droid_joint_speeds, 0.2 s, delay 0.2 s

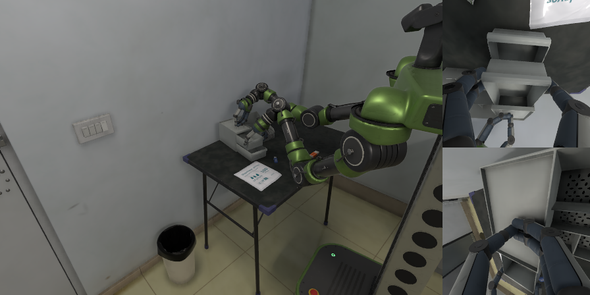R joints 8 58 48 -111 88 -74, 806 -155 860, 17 48 -86, -22 -83 -51, 0, tips 0 -6 144, 12 2 145, -12 1 144. L joints -37 39 89 -50 -109 -88, 644 -85 836, 43 -15 -89, 34 94 1, 95, tips 0 56 146, 12 -56 147, -12 -56 147. Torso joints 378. Camera 5 940 1486, 56 -66 -50, -78 -63 -4

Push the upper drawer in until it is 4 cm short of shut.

[0.00, 0.00, 0.01, 0.00, 0.00, 0.00, 1.00, 0.000, 0.000, 0.000, 0.000, 0.000, 0.000, 0.000, 0.000, 0.000, 0.04, 0.18, -0.36, 0.05, 0.14, 0.11, 0.36, 0.000, 0.000, 0.000, 0.000, 0.000, 0.000, 0.000, 0.000, 0.000, 0.000]
